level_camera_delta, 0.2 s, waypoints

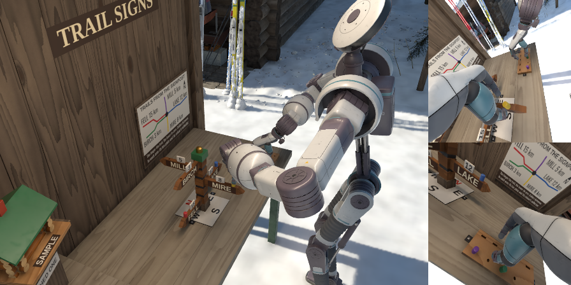R 211 1239 1685, -1 100 -1, -94 0 35, 22, tips 22 29 153, 22 88 155, 9 54 93. L 53 1094 1367, -2 100 2, 9 2 -100, 22, tips 21 -29 153, 22 -88 155, 9 -55 89. Base. Camera 1347, -2 56 83, 100 3 0

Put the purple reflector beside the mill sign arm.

R499519465501508499501t499499499i500500500m500500500 L488474472500495500501t500501500i500500500m500500502 B500500500
